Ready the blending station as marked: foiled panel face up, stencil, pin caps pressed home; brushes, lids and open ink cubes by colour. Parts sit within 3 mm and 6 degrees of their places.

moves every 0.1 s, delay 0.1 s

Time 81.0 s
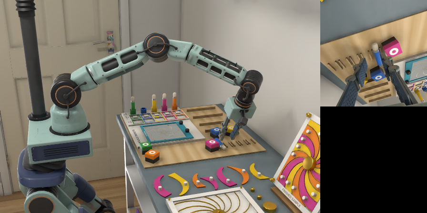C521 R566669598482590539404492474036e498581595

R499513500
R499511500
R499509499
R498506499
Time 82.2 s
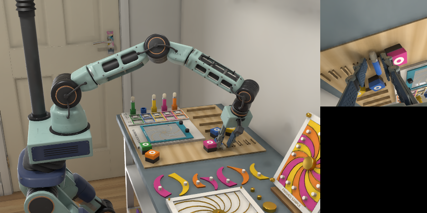C521 R563678598482590539404492475036e498581597

hold
R500500500500500500489
hold
hold
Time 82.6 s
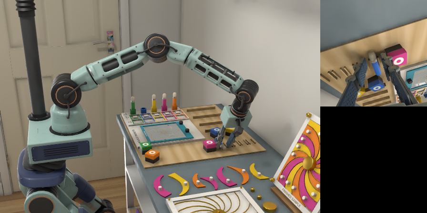C521 R563678597482590539404492475032e498581597

hold
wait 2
R500501500
R500503500
hold
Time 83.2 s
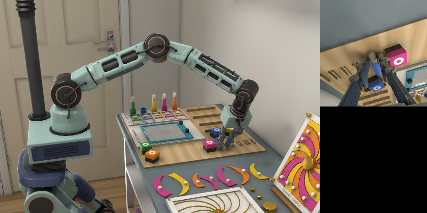C521 R563678598482590539404492475025e498582597

R499501500
R499501500
hold
hold
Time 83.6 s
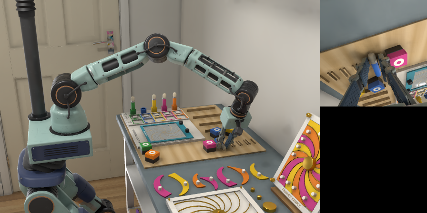C521 R562679598482590539404492475025e498582597

R500501500500500500488
hold
hold
hold
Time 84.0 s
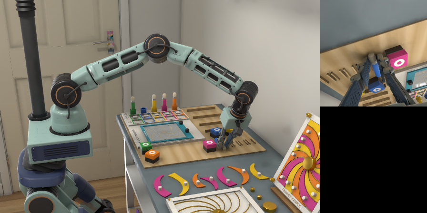C521 R562679598482590539404492475017e498582597

hold
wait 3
R500488500
R498474502499500499500
R489463512495499497500
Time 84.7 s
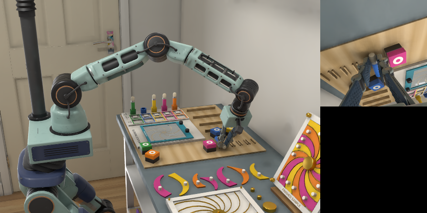C521 R562674598483590539404493475017e496578597

R479461524490497495500
R468471535485495492500
R460485542481494490500
R457492544480494490500e435466553
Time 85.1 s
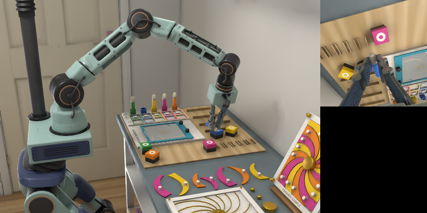C521 R552662609491597523404498471017e483562610

R457492546480494490500e433475549
R458492545480494490500e434483543
R457492546480494489500
R457493546480494489500
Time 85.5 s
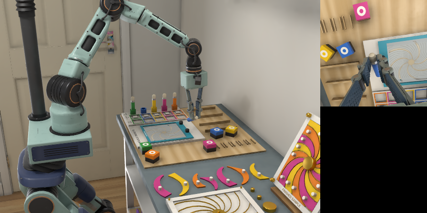C521 R533658629506600492408503462017e454549631

R457492546480494490500
R458492545480495490500
R457492546480494489500
R457493546480494489500
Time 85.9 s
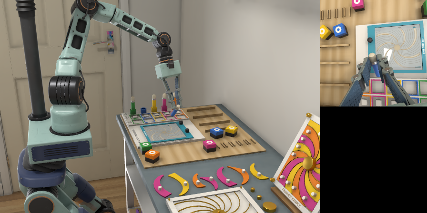C521 R515654649524590464412505453017e426552647

R458493546480495489500e447541530
R457492547480494489500e452546527
R458493546481494490500
R458493545481495490500
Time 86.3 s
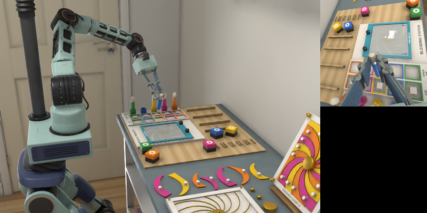C521 R495650672545567441419504442017e398573662

R458495545481495490500
R465502538483495491500
R473511529487496494500
R485520517492499497500
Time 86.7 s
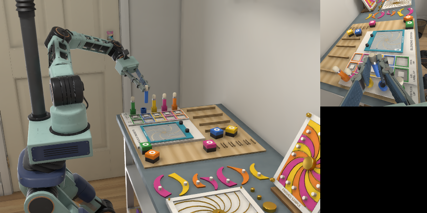C521 R480649688557546432423500436017e391589667

R495524506497500499500
R500516500
hold
R500501500
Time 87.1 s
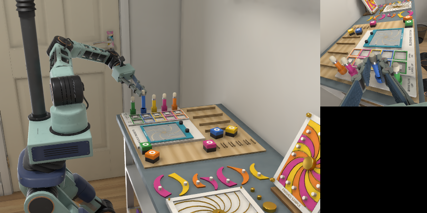C521 R478656691558541430423499436017e391599670

R500501500
hold
hold
R500502500
R500504500
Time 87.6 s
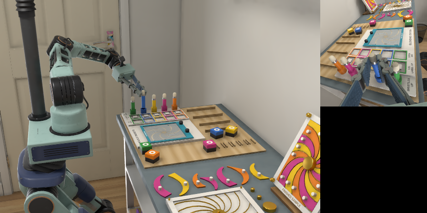C521 R478657691558542430423499436017e392599670

R500505500
R500505500
hold
hold
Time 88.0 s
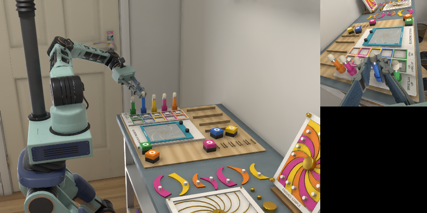C521 R478659691558542430423499436017e392600670

hold
R500505500
R500509500
R500510500
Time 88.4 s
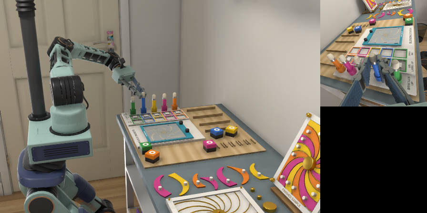C521 R478660691558542430423499436017e392601671

R500509500
R501506500
R501502500500500500510
R500500500500500500507
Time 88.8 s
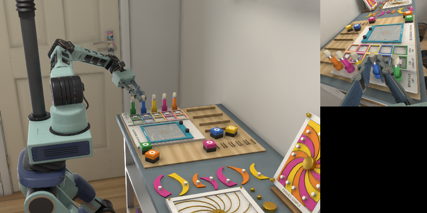C521 R478663691558541430423499436017e392603671

hold
hold
hold
hold
R497488503
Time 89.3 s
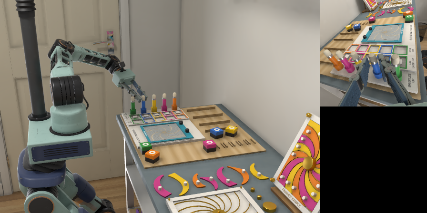C521 R478663691558541430423499436024e392603671

R495475505500499501500
R504466494501496504500
R517466478502493508531
R530480463504489513500e489445477
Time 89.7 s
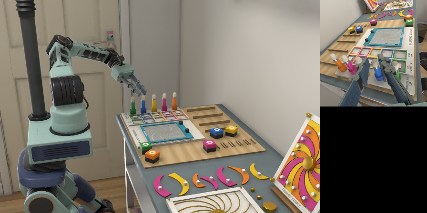C521 R479652689559545433426496432024e389589666

R537499454505485516500e497443473
R541507448505484518500e510440470
R541507447505483518500
R541507447505483519500
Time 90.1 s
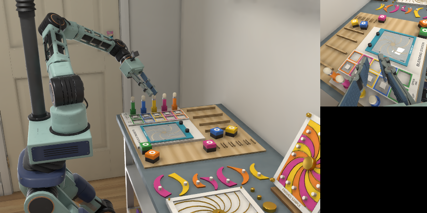C521 R495651669558564450445485418033e393564654

R540507448505483519500
R541507448505484518500
R540506449505484518500
R538505451505484517500e557472460
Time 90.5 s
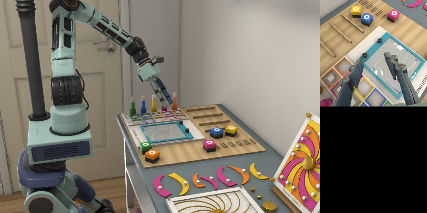C521 R512654645547583469473480406055e417543636

R537505452505485516500e551485467
R537505452504485516500e551494473
R537504452504485516500e552501478
R537504452505485516500e554509485
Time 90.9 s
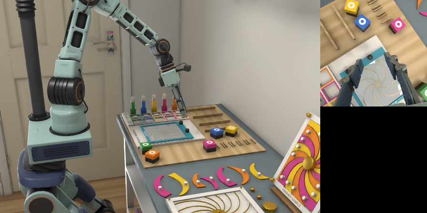C521 R528657624529594485499485401055e440539623

R536506452505485516500e557518489
R534508455504485515500e558523486
R531511459504486514500e556526482
R523515468503490510500
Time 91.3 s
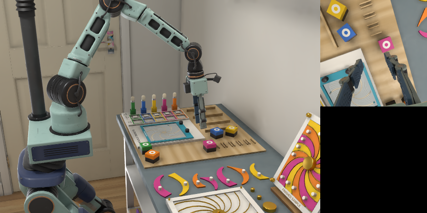C521 R543660604507600497524495403055e465549617

R513522482502495505500
R504521494
R500511499
R500502500
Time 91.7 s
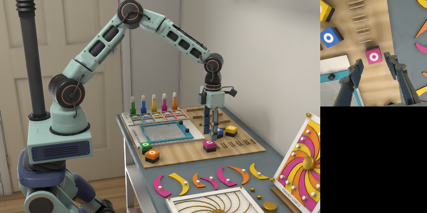C521 R548668597499600500531501405055e474555614

hold
R500500500
R500503500
R500508500
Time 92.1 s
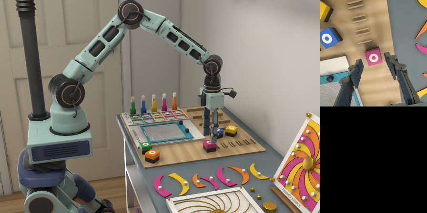C521 R548668597500600500531500405055e474555615

R500512500500500501500
R500511499
R500507499
R500504500
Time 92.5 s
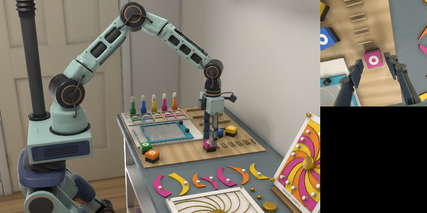C521 R548673597499600500531500405055e476556615

R500502500
hold
R500500500500500500481
R500500500
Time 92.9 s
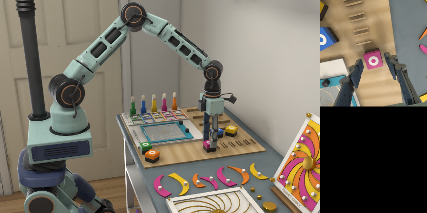C521 R548673597499600500531500405055e476557615

hold
hold
hold
hold
R499488501
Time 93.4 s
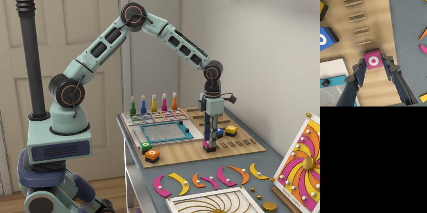C521 R548673597499600500531500405039e476557615

R497478505
R489477523
R480484542500501500500
R475492553499501500500e472491523
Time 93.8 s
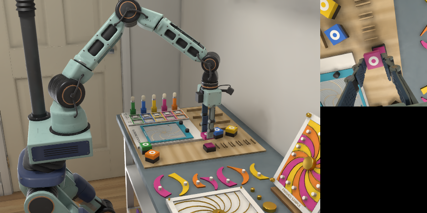C521 R544665607499600500530500405039e468551617

R473498556e474494524
R472500557500501501500e476496521
R472500557e477497519
R473500556e478499518
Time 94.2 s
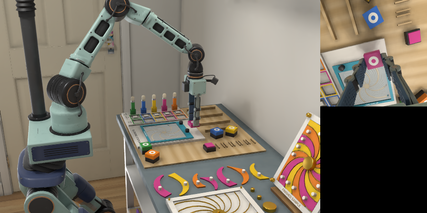C521 R532664632499600499529499404039e457549627

R473500557501501500500e479500518
R472500557
R473501556
R473501556
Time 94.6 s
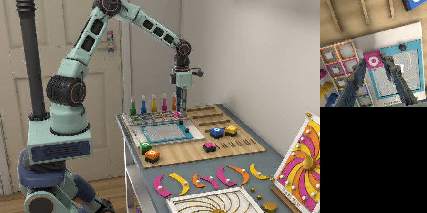C521 R521664654500600499528499404039e449549634

R474501555500501500500
R476504550
R480510540e490512519
R489517523
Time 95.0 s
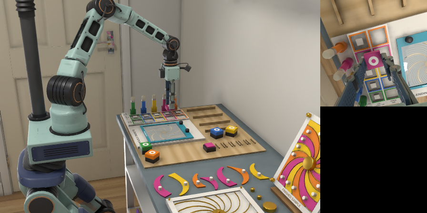C521 R510666679500600498527498404039e441554644

R495520510
R499514503
hold
hold
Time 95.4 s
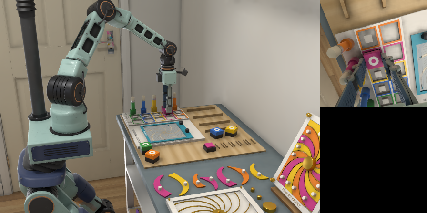C521 R509672681500600499527499404039e442557647

hold
R500503499500501501500
R500505499
R500506500
R500506500
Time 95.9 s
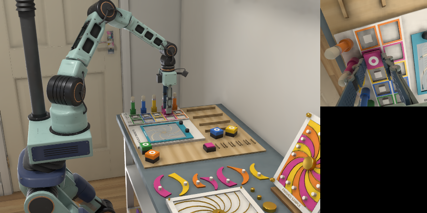C521 R509673681499600499526500403039e443557647

R500504500
hold
hold
R500500500500500500510
